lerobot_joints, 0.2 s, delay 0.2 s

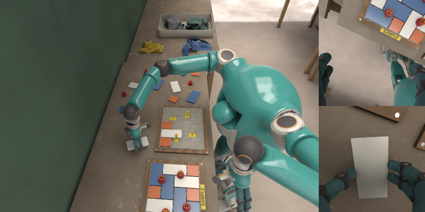R joints 96 35 -83 66 95 -81 -40, 569 -94 58, 0 -1 -100, 1 100 -1, 50, tips 0 -34 145, 12 33 146, -12 33 146. L joints 83 101 -43 121 -62 105 -43, 322 346 285, 0 0 -100, 0 -100 0, 126, tips 0 75 145, 12 -74 147, -12 -74 147. Torso joints 474. Base. Camera 598 570 995, -16 -67 -72, -96 29 -5
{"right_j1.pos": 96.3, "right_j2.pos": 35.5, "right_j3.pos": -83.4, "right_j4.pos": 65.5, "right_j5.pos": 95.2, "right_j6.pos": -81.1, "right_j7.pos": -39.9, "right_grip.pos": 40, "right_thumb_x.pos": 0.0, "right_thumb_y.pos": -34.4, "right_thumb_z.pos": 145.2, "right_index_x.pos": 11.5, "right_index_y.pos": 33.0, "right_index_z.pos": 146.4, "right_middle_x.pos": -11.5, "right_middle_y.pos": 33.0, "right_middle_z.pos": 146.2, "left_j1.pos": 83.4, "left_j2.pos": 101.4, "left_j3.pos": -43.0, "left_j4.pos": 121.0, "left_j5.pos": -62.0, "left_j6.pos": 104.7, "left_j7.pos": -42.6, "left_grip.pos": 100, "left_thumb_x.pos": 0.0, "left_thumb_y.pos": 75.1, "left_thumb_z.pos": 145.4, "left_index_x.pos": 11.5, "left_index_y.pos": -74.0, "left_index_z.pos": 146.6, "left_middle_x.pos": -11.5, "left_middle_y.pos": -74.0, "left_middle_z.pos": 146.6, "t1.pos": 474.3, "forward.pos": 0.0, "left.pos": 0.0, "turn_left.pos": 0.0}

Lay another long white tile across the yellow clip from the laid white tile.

{"right_j1.pos": 100.8, "right_j2.pos": 40.5, "right_j3.pos": -85.0, "right_j4.pos": 89.0, "right_j5.pos": 96.7, "right_j6.pos": -83.1, "right_j7.pos": -11.8, "right_grip.pos": 28, "right_thumb_x.pos": 0.0, "right_thumb_y.pos": -25.7, "right_thumb_z.pos": 143.6, "right_index_x.pos": 11.5, "right_index_y.pos": 26.3, "right_index_z.pos": 145.3, "right_middle_x.pos": -11.5, "right_middle_y.pos": 26.3, "right_middle_z.pos": 145.2, "left_j1.pos": 83.1, "left_j2.pos": 101.2, "left_j3.pos": -43.3, "left_j4.pos": 121.0, "left_j5.pos": -62.2, "left_j6.pos": 104.6, "left_j7.pos": -42.7, "left_grip.pos": 100, "left_thumb_x.pos": 0.0, "left_thumb_y.pos": 75.1, "left_thumb_z.pos": 145.4, "left_index_x.pos": 11.5, "left_index_y.pos": -74.0, "left_index_z.pos": 146.6, "left_middle_x.pos": -11.5, "left_middle_y.pos": -74.0, "left_middle_z.pos": 146.6, "t1.pos": 475.1, "forward.pos": -0.3, "left.pos": -0.1, "turn_left.pos": 0.0}
